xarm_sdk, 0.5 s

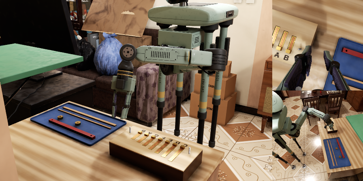R 740 41 132, 38 9 -92, 31 -95 4, 29. Base. Camera 1513 684 612, -76 -55 -35, -59 81 0
arm.set_servo_cartesian([740.1, 40.7, 132.3, 177.8, -22.8, 19.0])
arm.set_gripper_position(207)
base.move(0.0, 0.0, 0.0)

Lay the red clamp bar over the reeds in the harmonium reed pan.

arm.set_servo_cartesian([759.2, -73.1, 110.2, 170.7, -14.2, 48.8])
base.move(-0.1, 0.0, 0.0)
